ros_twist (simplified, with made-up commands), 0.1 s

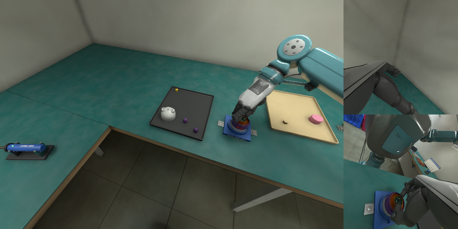R 533 -193 51, -2 2 -100, -57 82 3, 12, tips 17 27 107, 18 64 108, 6 44 67. L 531 153 432, 69 -45 -56, -57 -82 -4, 96, tips 15 12 123, 21 -106 124, 4 -106 125. Base. Camera 215 8 407, 66 7 -75, 10 -99 0

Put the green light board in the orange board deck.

right_twist: {linear: {x: 0.000, y: 0.001, z: 0.012}, angular: {x: 0.00, y: 0.00, z: 0.00}}
right_gripper: {position: 0.017}
right_thumb: {thumb_x: 0.000, thumb_y: -0.028, thumb_z: 0.011}
right_index: {index_x: -0.001, index_y: 0.024, index_z: -0.001}
right_middle: {middle_x: 0.000, middle_y: 0.000, middle_z: 0.000}
left_twist: {linear: {x: 0.000, y: 0.000, z: 0.000}, angular: {x: 0.00, y: 0.00, z: 0.00}}
left_gripper: {position: 0.096}
left_thumb: {thumb_x: 0.000, thumb_y: 0.000, thumb_z: 0.000}
left_index: {index_x: 0.000, index_y: 0.000, index_z: 0.000}
left_middle: {middle_x: 0.000, middle_y: 0.000, middle_z: 0.000}
cmd_vel: {linear: {x: 0.000, y: 0.000}, angular: {z: 0.00}}
